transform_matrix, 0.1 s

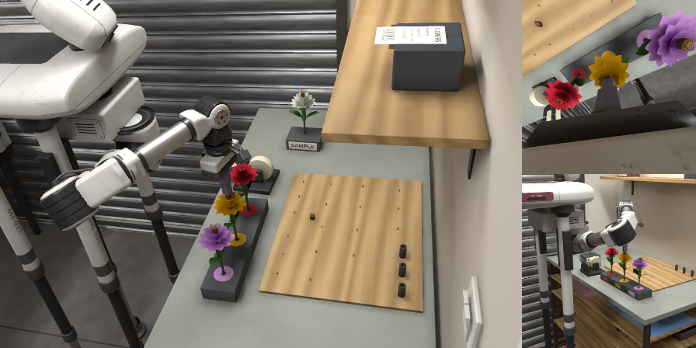R 500 -59 222, 0 0 -100, -23 -97 0, 0. Base. Camera 910 -976 997, -26 76 -60, 96 25 -10
matrix: 0.973 -0.231 0.004 0.500 -0.231 -0.973 0.003 -0.059 0.003 -0.004 -1.000 0.222; gripper: 0.000
base: 0.000 0.000 0.000

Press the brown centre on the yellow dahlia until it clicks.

matrix: 0.973 -0.230 -0.001 0.499 -0.230 -0.973 0.002 -0.058 -0.002 -0.002 -1.000 0.220
